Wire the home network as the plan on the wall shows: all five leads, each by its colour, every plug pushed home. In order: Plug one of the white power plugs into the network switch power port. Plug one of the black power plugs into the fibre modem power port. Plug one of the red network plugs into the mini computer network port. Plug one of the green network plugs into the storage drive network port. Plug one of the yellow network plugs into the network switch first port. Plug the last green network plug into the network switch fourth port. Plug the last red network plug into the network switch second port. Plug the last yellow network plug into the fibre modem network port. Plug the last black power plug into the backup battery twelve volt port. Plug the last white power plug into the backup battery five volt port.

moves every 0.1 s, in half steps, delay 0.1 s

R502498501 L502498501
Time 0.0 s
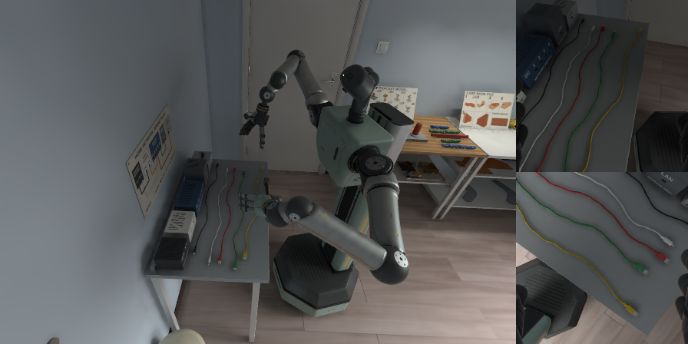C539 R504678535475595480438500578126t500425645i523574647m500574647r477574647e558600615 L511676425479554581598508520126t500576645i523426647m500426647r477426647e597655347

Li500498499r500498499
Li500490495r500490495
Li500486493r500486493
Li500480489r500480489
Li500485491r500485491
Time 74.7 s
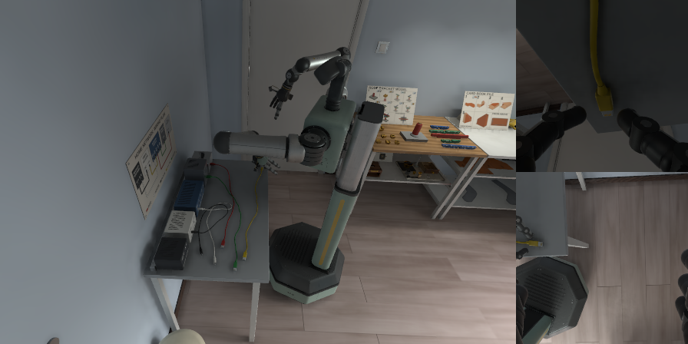C539 R538678618468595499499500600126t500425645i523574647m500574647r477574647e629601646 L519746567515589543407498537026t500522645i523399631m500479646r477397629e475648478

L500504500t500499500i500498498m500501500
L502512501501502498500t500498499m500504499
L502516501t500487496i500501500m500520493r500502502
L500516500502502501500t500499501i500498498m500501501r500500499
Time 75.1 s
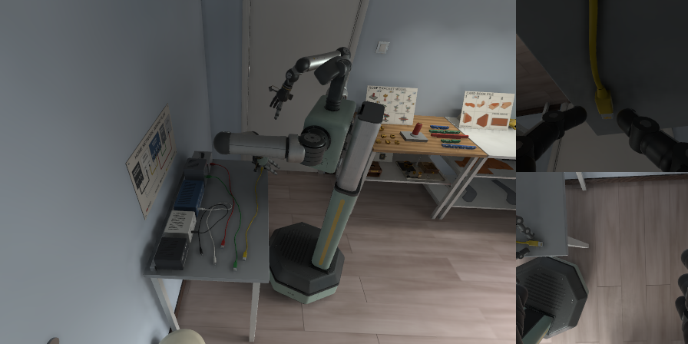C539 R538678618468595499499500600126t500425645i523574647m500574647r477574647e629601646 L519748568516589543407499537024t500522644i523399631m500480646r477397629e475649478

L501514498t500492497i500499499m500511496r500501501
L501510498t500504502i500496496m500491504r500498498
L501506498t500504502m500492503
Lt500505502m500490503
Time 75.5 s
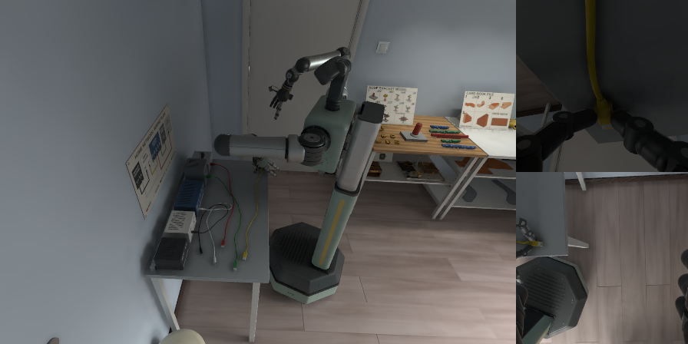C539 R538678618468595499499500600126t500425645i523574647m500574647r477574647e629601646 L519750568516589543408498538011t500516643i523402633m500488644r477400631e475651478

Lm500495501
Lt500504501m500495501
Lt500500501m500499501r500498498
Lt500496501m500503501
Lt500496500m500504500
Lt500495500m500505500
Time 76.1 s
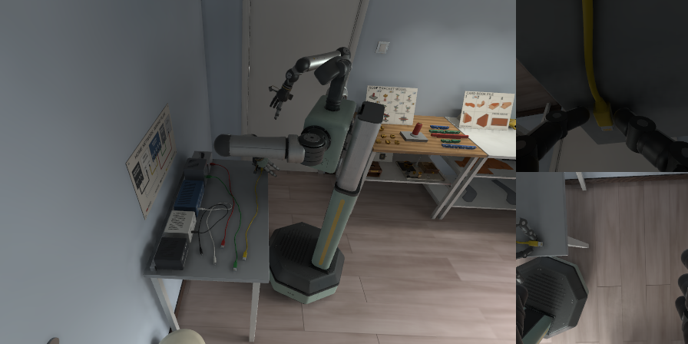C539 R538678618468595499499500600126t500425645i523574647m500574647r477574647e629601646 L519751568516589543408498538020t500519645i523402633m500482647r477399631e475651478

Lt500494500m500506500
Lm500505500
Lt500493497m500509496r500498498
Lt500480490i500498498m500529484r500501500
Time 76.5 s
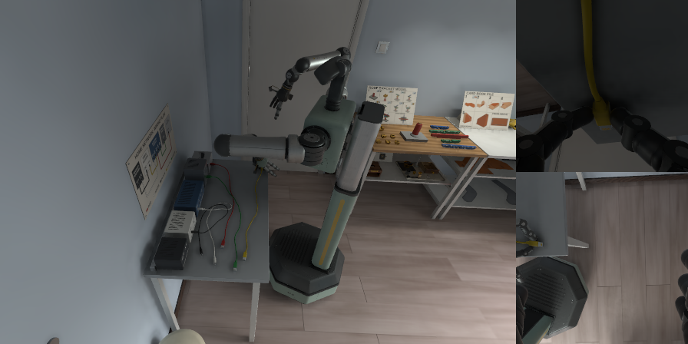C539 R538678618468595499499500600126t500425645i523574647m500574647r477574647e629601646 L519751568515589543408498538012t500516646i523402633m500486647r477400631e475651478

L502500496t500469480i500501501m500543468r500504503
L502480496501498498500t500466478i500504503m500546464r500506504e500482500
L499456497500494500500t500469481i500505504m500544467r500505504e497468496
L488434494500484500500t500475486i500507505m500539475r500504503e495458484
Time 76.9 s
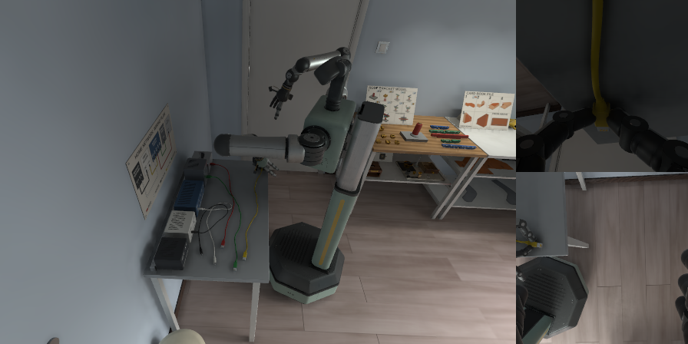C539 R538678618468595499499501600126t500425645i523574647m500574647r477574647e629601646 L519750568516589544407498538007t500513644i523404635m500488646r477407637e475650478

Re494498499 L471428490500474500500t500480490i500507504m500532482r500504503e496454473
L444442482500468500500t500486494i500505503m500524488e496458460
L423462479500464500500i500504503m500525488r500502501
L414478476500462500500i500506503r500500499
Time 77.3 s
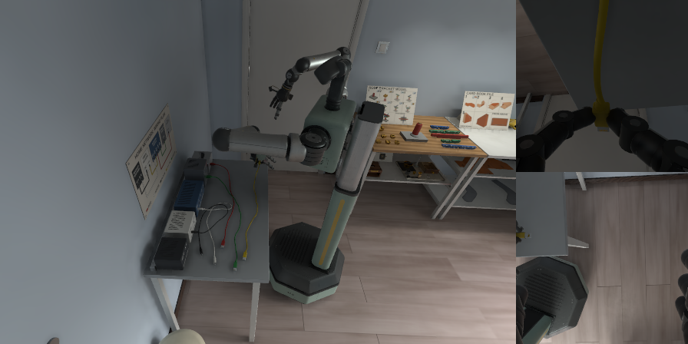C539 R538678618468595499499500600126t500425645i523574647m500574647r477574647e629601647 L513736566508589546402498521008t500513644i523413641m500487646r477412641e475641473

L415488477500462500500t500484493i500504502r500499499
L419492474499462502500i500501500r500502501
L427494471499464502500i500502501r500505503
L431494464500464500500
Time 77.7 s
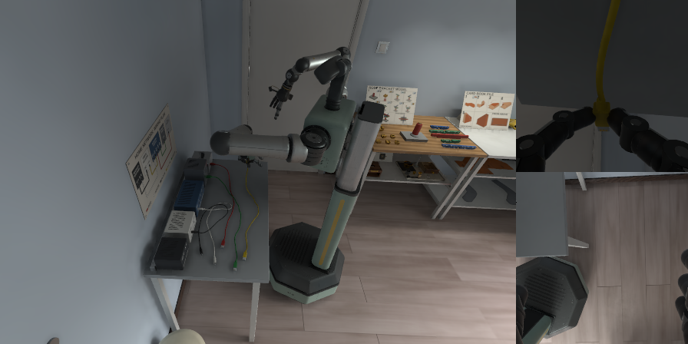C539 R538678618468595499499500600126t500425645i523574647m500574647r477574647e629601647 L494733561495589546400498493008t500514644i523417643m500487646r477413641e475639463

L437496456500462500500e503494463
L445498449499462502500e505492460
L451498441499462502500e505498460
L459500436500464500500e508500450
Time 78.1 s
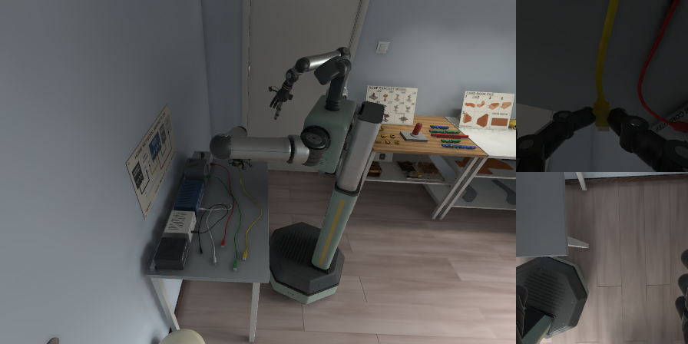C539 R538678618468595499499500600126t500425645i523574647m500574647r477574647e629601647 L480732551483589543406498466008t500514644i523419644m500487646r477418644e475638454

L466500431500464500500e509500453
L472500427499462502500e510502454
L478500428499464502500t500483492i500501500m500527486e510502458
L479502426499464502500t500484493m500525487e512498459
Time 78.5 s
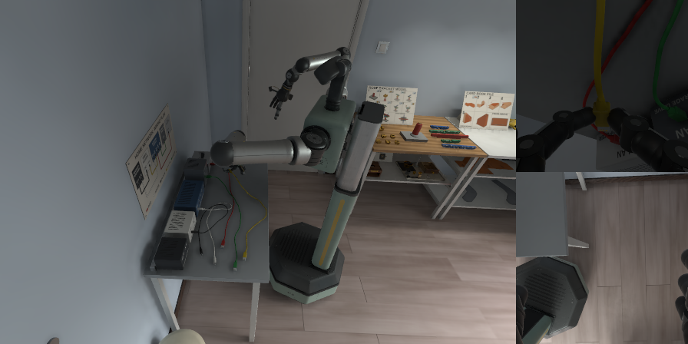C539 R538678618468595499499500600126t500425645i523574647m500574647r477574647e629601647 L472732536472589536419498441008t500514644i523419644m500487646r477418644e478638443

L479502424500462500500i500501500e511500461
L479502422500462500500i500502501e515498458
L479502419500462500500
L477502418499462502500
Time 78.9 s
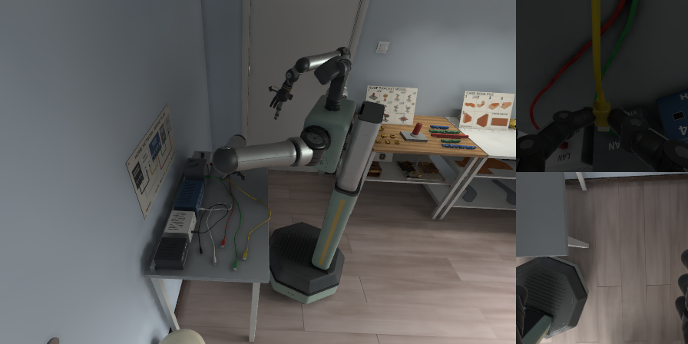C539 R538678618468595499499500600126t500425645i523574647m500574647r477574647e629601647 L468733520463589527439499421008t500514644i523421645m500487646r477418644e481638433

L475504417499464502500
L471508416498464499500t500483492m500527486
L469512416498464499500t500484493m500525487e524504458
L464518425500468500500e519508463
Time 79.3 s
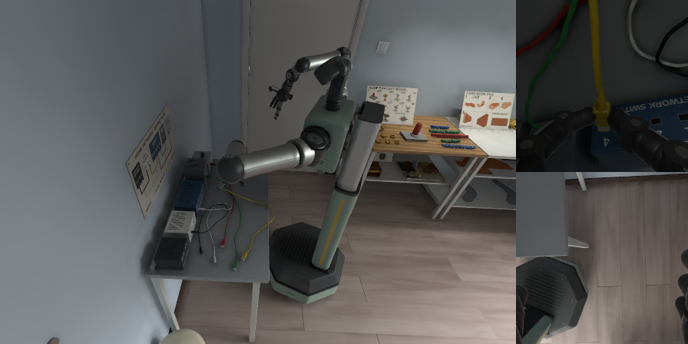C539 R538678618468595499499500600126t500425645i523574647m500574647r477574647e629601647 L462734502457589516463498407008t500514644i523422645m500487646r477418644e486639422

L462524438500472500500e516510472
L463528454499482502500
L466526469499490502500
L475522478
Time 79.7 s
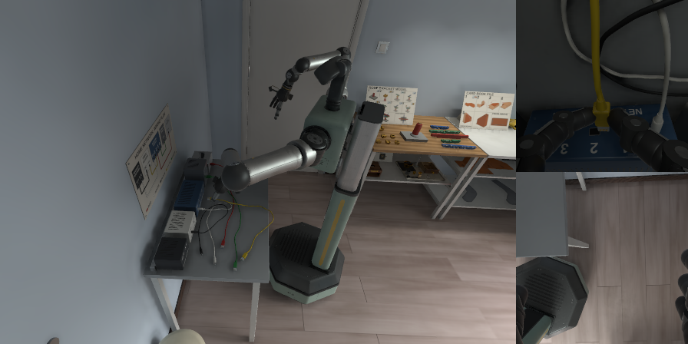C539 R538678617468595499499500600126t500425645i523574647m500574647r477574647e629601647 L454740487454589507482498402008t500514644i523422645m500487646r477418644e491641416

L483516485
L493506492
hold
hold
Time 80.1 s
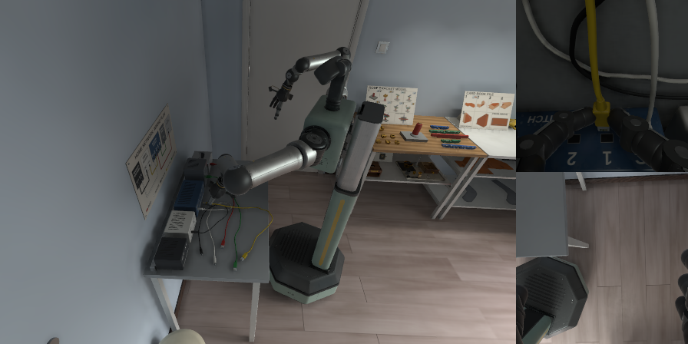C539 R537678617468595499499500600126t500425645i523574647m500574647r477574647e629601647 L450743484454589506484498401008t500514644i523422645m500487646r477418644e492643414

hold
hold
hold
L504500502
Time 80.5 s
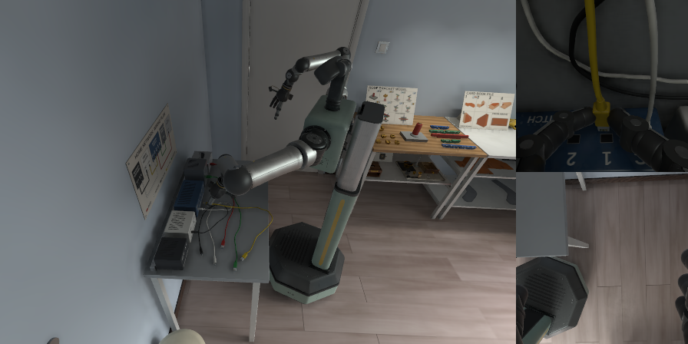C539 R538678618468595499499500600126t500425645i523574647m500574647r477574647e629601647 L450743484454589506484498401008t500514644i523422645m500487646r477418644e492643414

hold
L502498501
hold
hold
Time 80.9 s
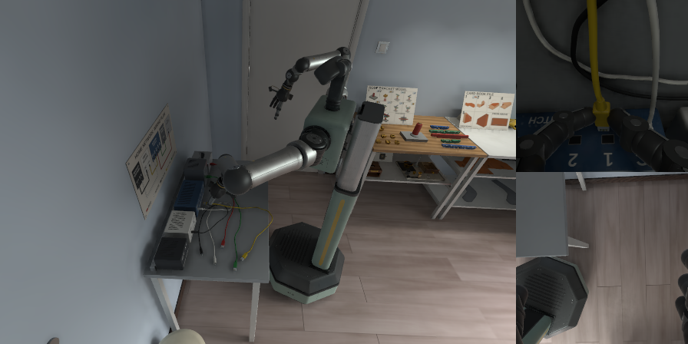C539 R538678618468595499499500600126t500425645i523574647m500574647r477574647e629601647 L450743484454589506484498401008t500514644i523422645m500487646r477418644e492643414

L496496498503500499500
L490494497
L487494495504498497500
L486494497
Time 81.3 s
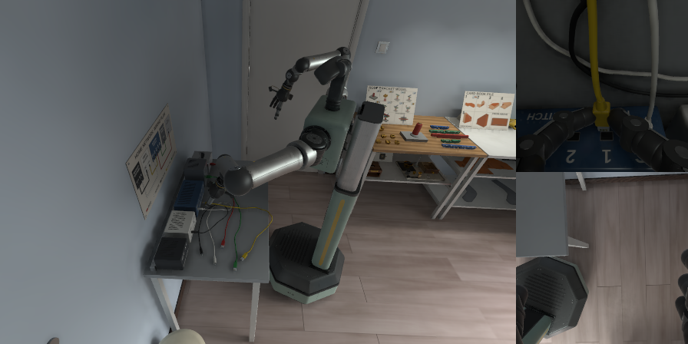C539 R538678617468595499499500600126t500425645i523574647m500574647r477574647e629601647 L449743484454589507484499401008t500514644i523422645m500487646r477418644e492643413

L485494499503500499500
L485496499
L487498498502500501500
L489498499
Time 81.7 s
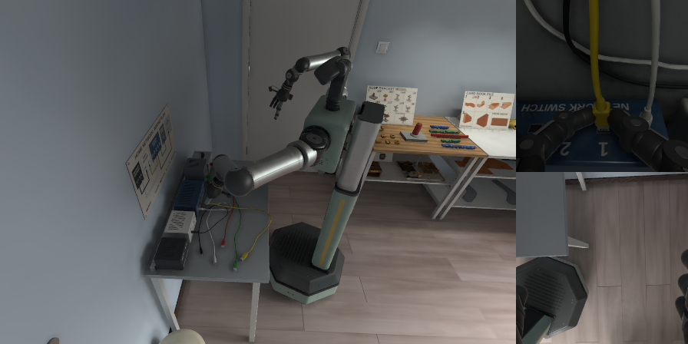C539 R538678617468595499499500600126t500425645i523574647m500574647r477574647e629601647 L445742483455589508484501401008t500514644i523422645m500487646r477418644e493643412

hold
L497498501t500483492m500527485
Lt500479490m500532482
Lt500476487m500536477
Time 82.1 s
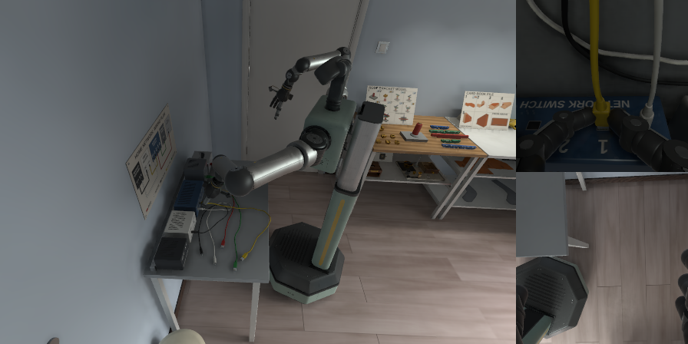C539 R538678617468595499499500600126t500425645i523574647m500574647r477574647e629601647 L444742484455589509484502401008t500514644i523422645m500488646r477418644e493643412

Lt500471483m500542470
L491498500t500469481m500545466
L484498501t500468480m500547463
L479498501
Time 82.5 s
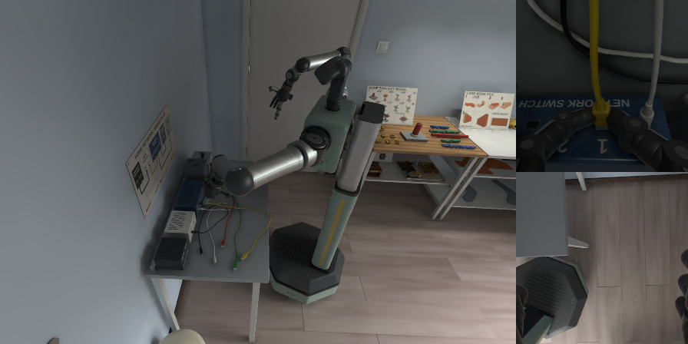C539 R538678617468595499499500600126t500425645i523574647m500574647r477574647e629601647 L443742483455589508484502401007t500513644i523422645m500488646r477418644e493643412

L477498502
L472498501
L468498501
L472498501
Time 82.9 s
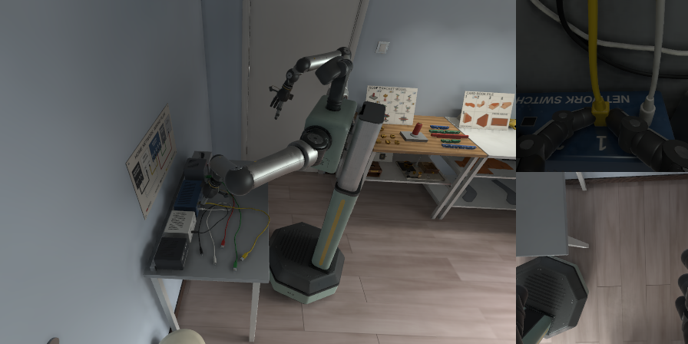C539 R538678618468595499499500600126t500425645i523574647m500574647r477574647e629601647 L441742483456589508484501401007t500512643i523422645m500487646r477418644e492643413

L477496502501498503500
hold
hold
L484498501
L490498502t500476486m500538475
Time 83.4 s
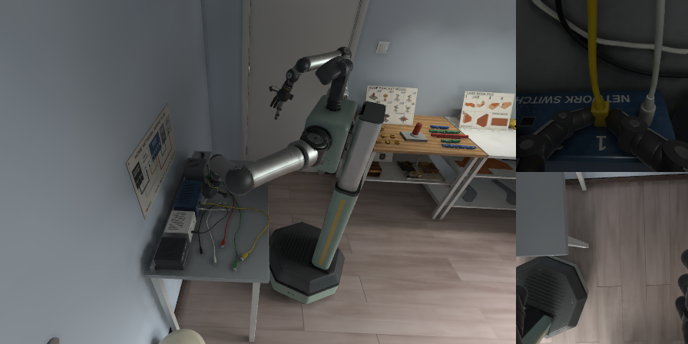C539 R538678618468595499499500600126t500425645i523574647m500574647r477574647e629601646 L441742483457590508484501401007t500512643i523422645m500487646r477418644e492643414

L495498502t500491496m500515494
L497498501t500501500m500500501
L498498499
L500496500m500500499
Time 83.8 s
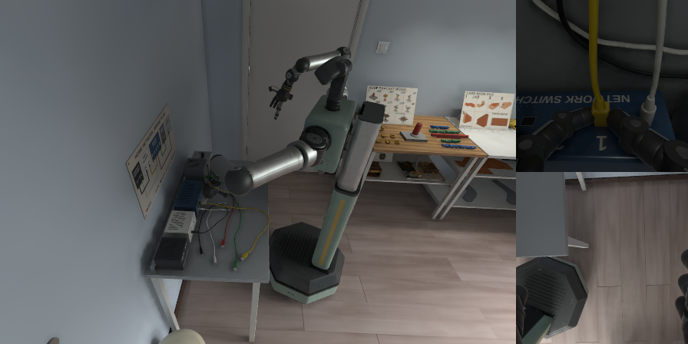C539 R537678618468595499499500600126t500425645i523574647m500574647r477574647e629601646 L441742483456589508484502401010t500513643i523422645m500486646r477418644e492643413

L512482499500500500500t500501500m500500499e498488499
L526464498499500497500t500502500m500498499
L543448495t500503500
L552438495t500504500i500488493m500497500r500490494
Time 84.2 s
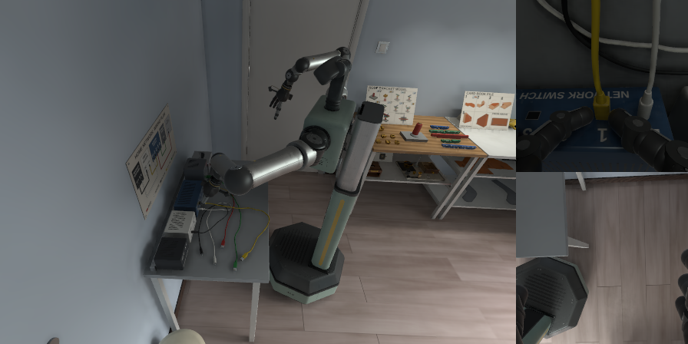C539 R537678618468595499499500600126t500425645i523574647m500574647r477574647e629601646 L444739483456590508484502401012t500515644i523422645m500485646r477418644e493641412

L550436499t500504501i500485491r500488492
L546440503i500484490m500498500r500488492
L538450504t500503501i500486490r500490492
L529458504i500489492r500491493
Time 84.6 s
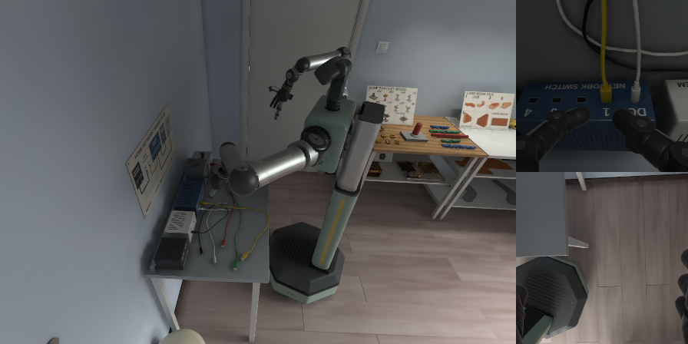C539 R538678617468595499499500600126t500425645i523574647m500574647r477574647e629601647 L454726484457590509484502401019t500519644i523409638m500482646r477407637e497638408

L517476502r500493494
L506492501
Li500499499
hold
